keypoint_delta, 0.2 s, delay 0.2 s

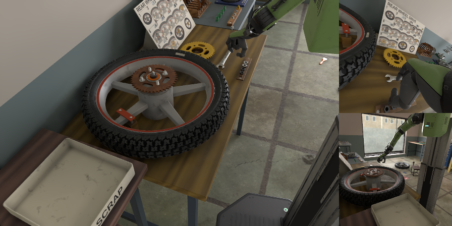R 245 671 1030, -5 100 -5, -53 2 85, 12, tips 17 28 106, 17 66 108, 6 43 74, -10 40 66. Base. Camera 777, -4 70 71, 100 6 0

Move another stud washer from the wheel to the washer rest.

R441450454467499503476496498t500500500i500500500m499500500r500499500 B500500500
